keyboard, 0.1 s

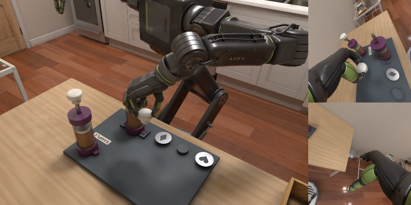R -318 291 1007, 1 100 1, -80 1 -60, 96, tips 15 -12 123, 21 106 124, 4 106 125, -13 107 122, -28 104 102. L -27 424 514, -1 100 -1, 97 1 -23, 30, tips 13 -21 124, 25 -65 125, 4 -67 125, -10 -43 56, -22 -42 51. Base. Camera 615, 0 61 79, 100 0 0

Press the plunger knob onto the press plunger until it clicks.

L> a6 r14 w16 x15
